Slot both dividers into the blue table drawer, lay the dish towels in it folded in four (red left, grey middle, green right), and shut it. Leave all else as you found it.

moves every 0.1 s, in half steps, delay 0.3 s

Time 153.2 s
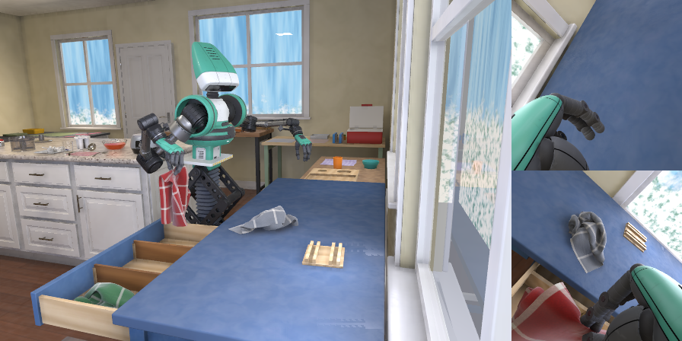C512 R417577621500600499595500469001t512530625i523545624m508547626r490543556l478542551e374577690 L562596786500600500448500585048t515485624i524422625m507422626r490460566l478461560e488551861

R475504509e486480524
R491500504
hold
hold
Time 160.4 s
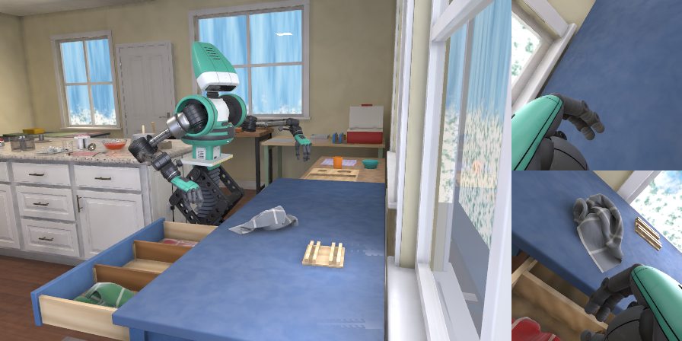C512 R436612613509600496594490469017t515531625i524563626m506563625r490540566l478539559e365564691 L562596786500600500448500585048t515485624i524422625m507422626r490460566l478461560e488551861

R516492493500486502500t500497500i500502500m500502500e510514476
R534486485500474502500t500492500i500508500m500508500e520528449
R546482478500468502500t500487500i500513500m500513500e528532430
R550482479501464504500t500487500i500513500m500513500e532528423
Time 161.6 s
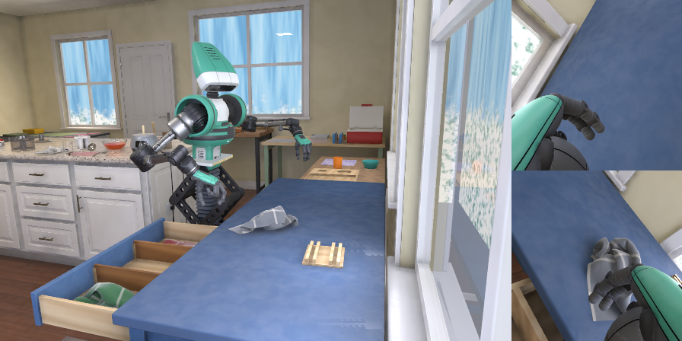C512 R456604605505600501598495521047t515516625i524578626m506578625r490540566l478539559e377569660 L562596786500600500448500585048t515485624i524422625m507422626r490460566l478461560e488551861

R545512482500464502500
R545516482500464502500
R543520483498464502500
R537524484498468502500
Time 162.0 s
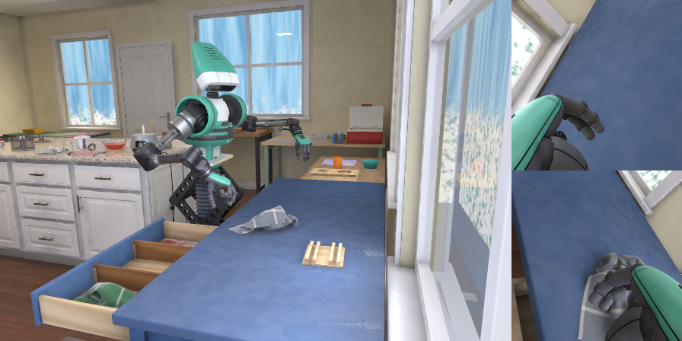C512 R466605601503600502588497547047t515516625i524578626m506578625r490540566l478539559e386565645 L562596786500600500448500585048t515485624i524422625m507422626r490460566l478461560e488551861

R523534489498480502500
R509540496e515496489
R500528500
hold
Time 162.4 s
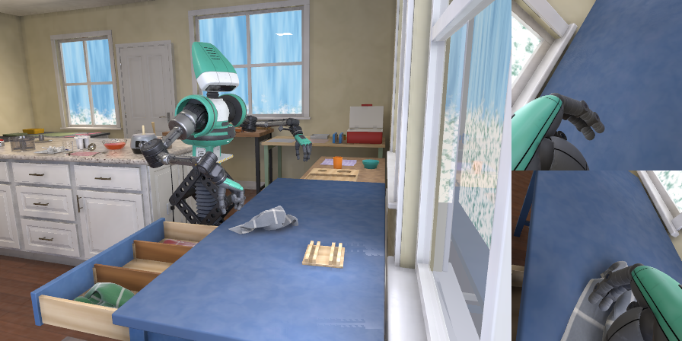C512 R475610597501600501574499567047t515516625i524578626m506578625r490540566l478539559e397560634 L562596786500600500448500585048t515485624i524422625m507422626r490460566l478461560e488551861

hold
hold
hold
hold
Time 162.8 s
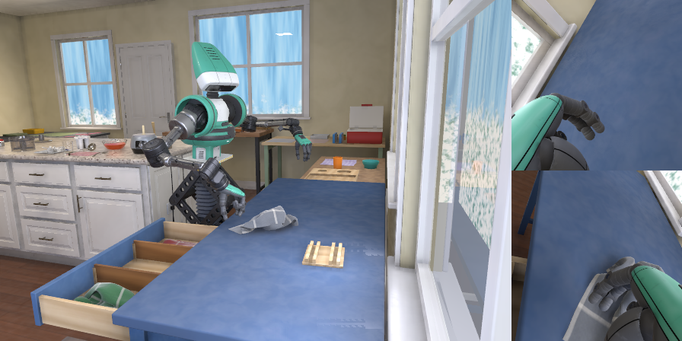C512 R475614597501600500573499568047t515516625i524578626m506578625r490540566l478539559e399559633 L562596786500600500448500585048t515485624i524422625m507422626r490460566l478461560e488551861

R500506500
R502520498502500498500
R503530497
R503532497
R500532498
R500530498500502500500
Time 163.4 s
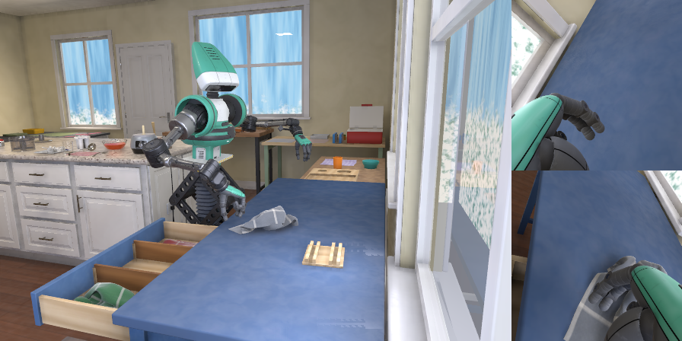C512 R476617597501600501573498568047t515516625i524578626m506578625r490540566l478539559e400560633 L562596786500600500448500585048t515485624i524422625m507422626r490460566l478461560e488551861

R502524498
R502514498
R500508500
R500504500
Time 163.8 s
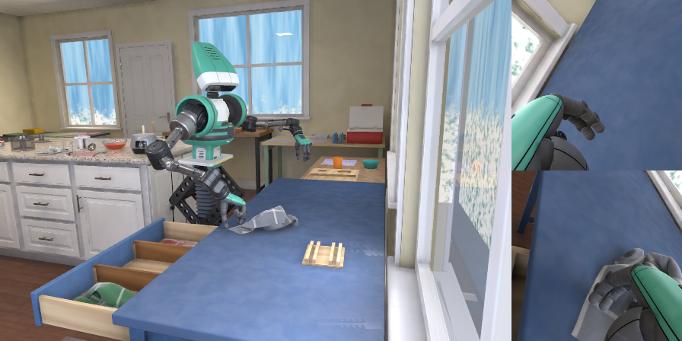C512 R476624596501600502574498567047t515516625i524578626m506578625r490540566l478539559e402562633 L562596786500600500448500585048t515485624i524422625m507422626r490460566l478461560e488551861

R498506500
hold
R498504500
Rt500499500
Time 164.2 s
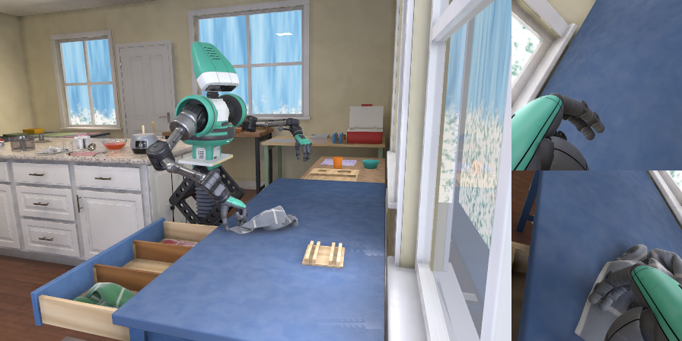C512 R476625596501600501574498567047t515515625i524578626m506578625r490540566l478539559e402563633 L562596786500600500448500585048t515485624i524422625m507422626r490460566l478461560e488551861

Rm500501500
Ri499500500
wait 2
Rt500505500i500495500m500495500
hold
Ri500495500
Rt500505500i500495500m500495500
Rt500505500i500495500m500495500
Rt500505500i500494500
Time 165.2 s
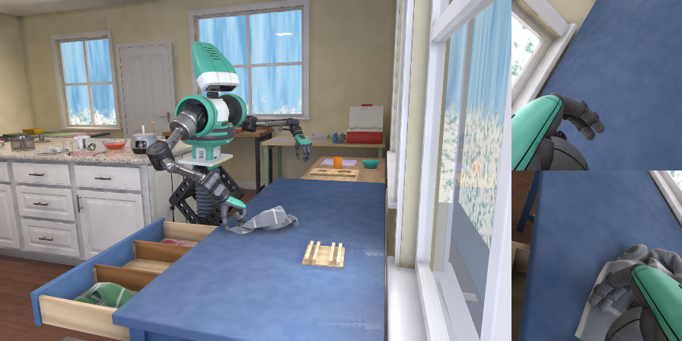C512 R476625596501600501574498567044t515517625i523575626m506575625r490540566l478539559e402563633 L562596786500600500448500585048t515485624i524422625m507422626r490460566l478461560e488551861

Rt500506500i500494500m500495500
Rt500506500i500494500m500495500
Rt500506500i500494500
Rt500507499i500494499m500495500
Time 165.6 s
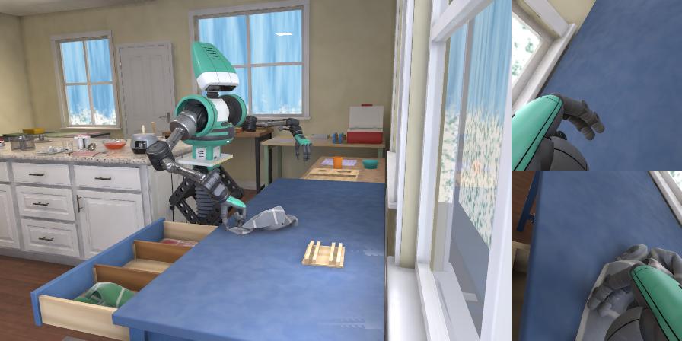C512 R476625596501600501574498567036t515519625i523569626m506570625r490540566l478539559e402563633 L562596786500600500448500585048t515485624i524422625m507422626r490460566l478461560e488551861

Rt500508499i500494499m500495500
Ri500495500
Rt500506500i500496500m500495500
Rt500506500i500496500m500495500
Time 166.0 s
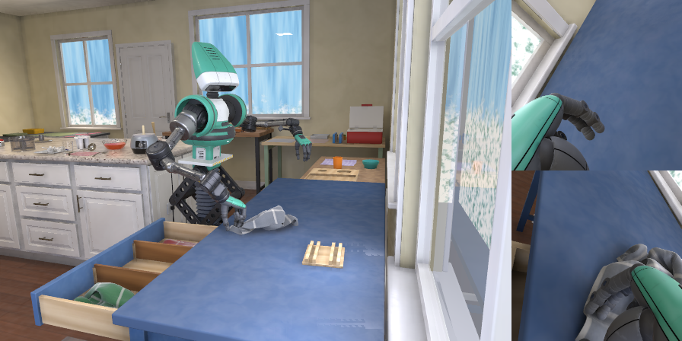C512 R476625596501600501574499567026t515522625i523562626m506565625r490540566l478539559e402563633 L562596786500600500448500585048t515485624i524422625m507422626r490460566l478461560e488551861

Rt500506500i500495500m500495500
Rt500507499m500495500
Rt500508499i500495500m500495500
Rt500508500i500495500m500495500
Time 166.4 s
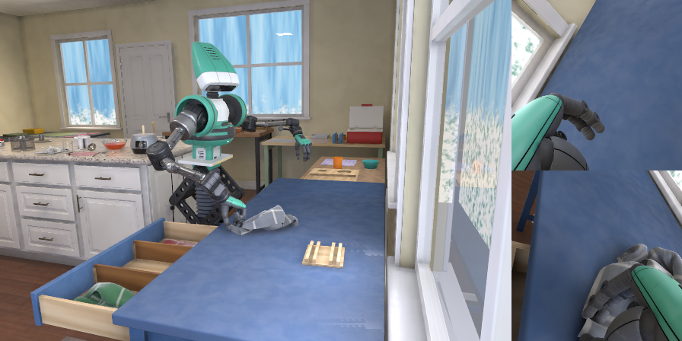C512 R476625596501600501574498567015t515527625i523557625m506558625r490540566l478539559e402563633 L562596786500600500448500585048t515485624i524422625m507422626r490460566l478461560e488551861

Rt500506500i500495499m500495500
Rt500505500i500495499m500495500
Rt500507500m500495500
Rt500508499
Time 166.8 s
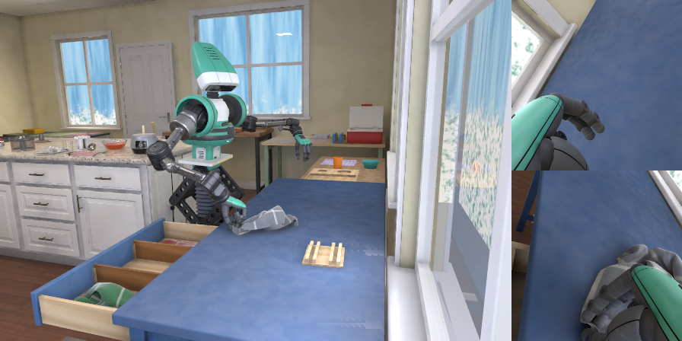C512 R476625596501600501574498567003t515534624i524552626m506553625r490540566l478539559e402563633 L562596786500600500448500585048t515485624i524422625m507422626r490460566l478461560e488551861

Rt501510497i498497499m500496498
Rt503527489i496488495m499487493r500500498l501500499
Rt505539480i493482491m497481488r500500497l501500497
Rt506543476i492480489m497479486
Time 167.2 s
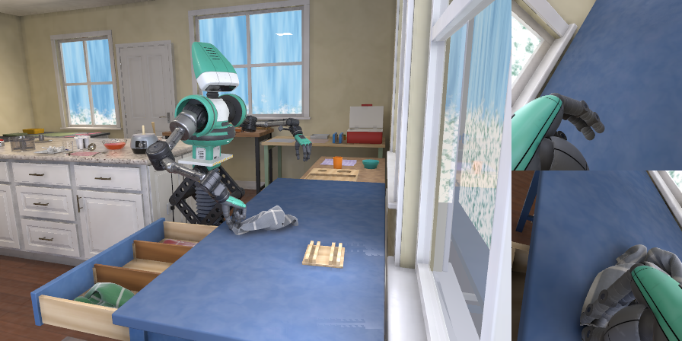C512 R476625596501600501574498567000t514536626i524549625m506549626r490540566l478539559e402563633 L562596786500600500448500585048t515485624i524422625m507422626r490460566l478461560e488551861

Ri492483491r500500497
Ri492483491r500500497l501501498
Rl501501498
Rr500500497l500501498
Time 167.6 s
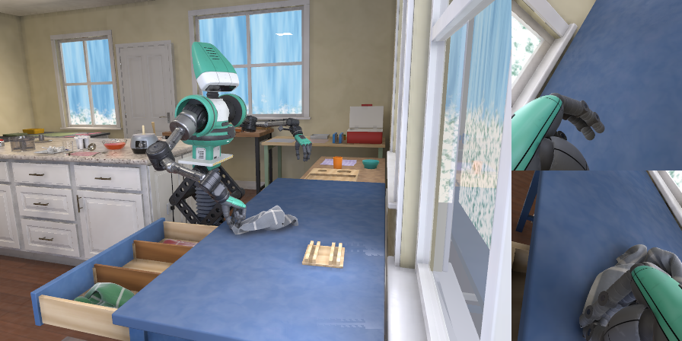C512 R476625596502600501574498567000t515539625i524546624m506549626r490540563l479540557e402563633 L562596786500600500448500585048t515485624i524422625m507422626r490460566l478461560e488551861

Rl500500498
R500494502r500501497l500500498
R500474502l500501498
R500452500r500501498
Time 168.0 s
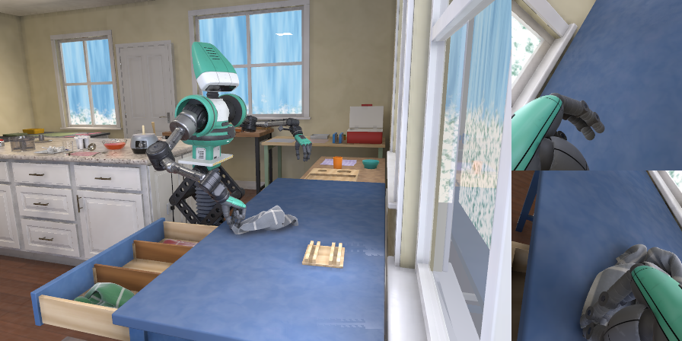C512 R476625596502600501574498567000t515539625i524546624m507549626r490540560l479541554e402563633 L562596786500600500448500585048t515485624i524422625m507422626r490460566l478461560e488551861

R502442502r500501498l500501499
R508432512505500495500 L498500498
R517418522511500488500r499501499l500500499 L497500493
R524410530516500483500r499501499 L496500489
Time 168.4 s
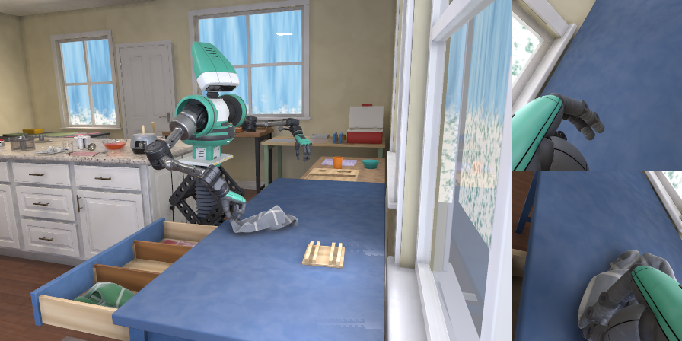C512 R476619596501600501574498567000t515539625i524546624m507549626r490541557l478541552e401561633 L562596786500600500448500585048t515485624i524422625m507422626r490460566l478461560e488551861

R529410535519498480500e498502502 L497500487
R530410538519498480500r500501500e500502500 L495502487
R530410538519500480500r500501500e502504500 L496502489
R530408538519500480500 L496500489
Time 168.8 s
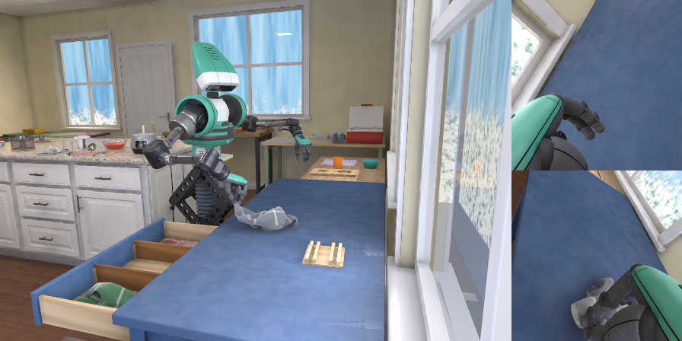C512 R480601601511599510573485567000t515539625i524545624m507549626r490542556l478542551e399561633 L562596784500600500448500585048t515485624i524422625m507422626r490460566l478461560e488551861

R530410540519500480500 L494500488
R530412540519500480500 L495500487
R530412538519500480500 L497502487
R530412540519500480500e511502496 L497500487
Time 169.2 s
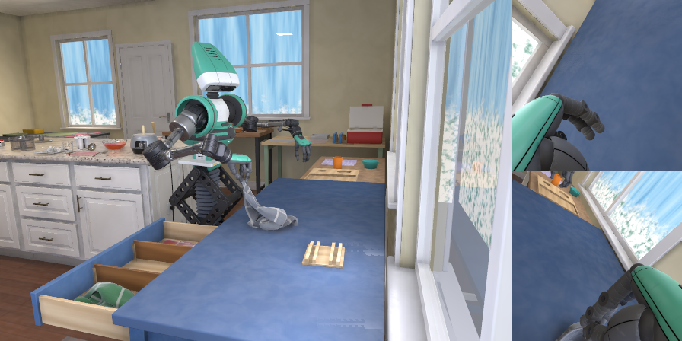C512 R487581610525594523569466564000t515539625i524545624m507548626r490543556l478542551e399562633 L561596781500600500448500585048t515485624i524422625m507422626r490460566l478461560e489552861

R529414544519500480500 L494502488
R529420552519500482500 L496500489
R529428564513500487500 L495500493
R528436576509500490500 L497500495500502500500
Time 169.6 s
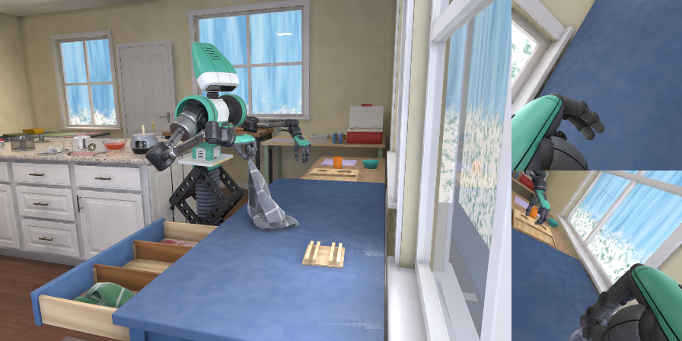C512 R494562619538586535563448558000t515539625i524545624m507548626r490543556l478542551e402563633 L560596779500600500448500585048t515485624i524422625m507422626r490460566l478461560e490552860

R527442582508500492500e502504502 L499500496
R526446584508500492500e500502502 L499500496500502500500
R526448584508500492500e502500498 L499500496500502500500
R526448586508502492500e507498495 L499500496500502500500
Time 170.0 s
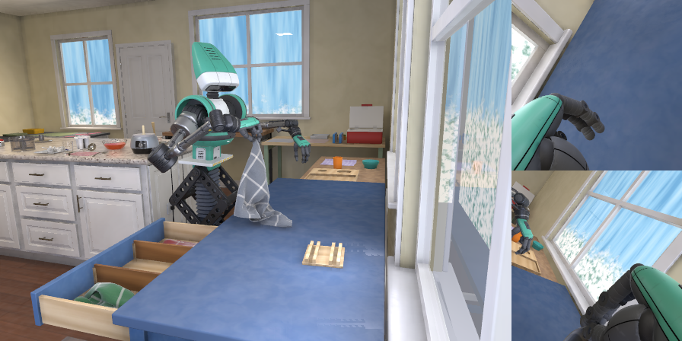C512 R501545636546578543557437553000t515538625i524545624m507548626r490543556l478542551e404565633 L559596777500600500449500586048t515485624i524422625m507422626r490460566l478461560e491553859

R528446586508502492500e508492492 L499500496500502500500
R528446586508500492500e511484486 L499500496500502500500
R526446584508500492500e515476481 L498500498500502500500
R526448584508500492500e516470477 L497502497500502500500
